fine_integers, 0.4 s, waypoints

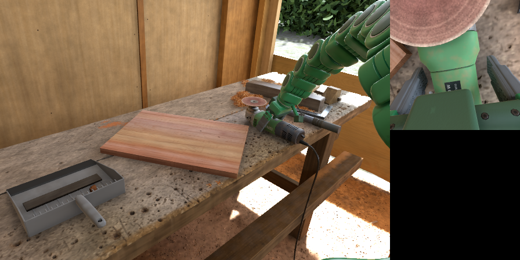R 828 140 25, 34 28 -90, 65 -76 0, 94. Camera -220 401 523, 89 3 -46, 5 -100 4
82850,13988,2479,-27403,-10099,-6349,9379

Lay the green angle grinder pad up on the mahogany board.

82920,14079,2167,-27409,-10103,-6363,5379
